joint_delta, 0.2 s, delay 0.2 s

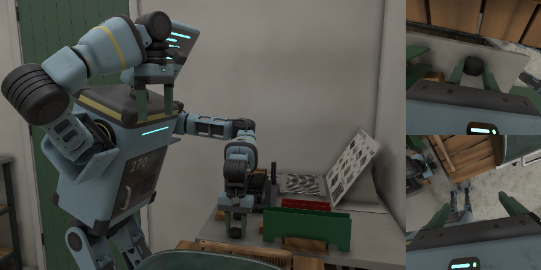R joints 158 54 -88 110 -48 115 -114, 325 -266 442, 0 0 -100, 0 -100 0, 110. L joints 106 12 -102 93 84 -77 -2, 446 -1 25, 0 0 -100, -100 -10 0, 40. Torso joints 453. Base. Camera 772 -968 532, -41 90 -18, 91 41 -2

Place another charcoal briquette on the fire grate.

R500499500500500500501500 L515528509533509488502497 B500500500
